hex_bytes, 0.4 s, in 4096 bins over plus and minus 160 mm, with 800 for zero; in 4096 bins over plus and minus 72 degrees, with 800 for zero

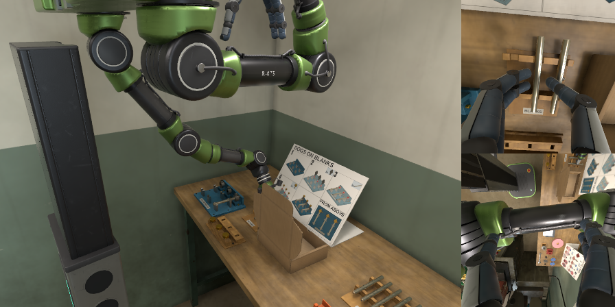R 49 11 684, 0 100 0, 80 0 60, 126, tips 0 -75 146, 12 74 147, -12 74 147. L 166 748 1118, 12 99 7, 48 0 -88, 23, tips 0 21 146, 12 -19 147, -12 -20 147. Base. Camera 1642, 0 39 92, 100 0 0

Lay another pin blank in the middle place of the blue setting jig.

8008008008008008000008008008008008008008008008007F17FC87B800800800D03800800800800800800800800800800800800
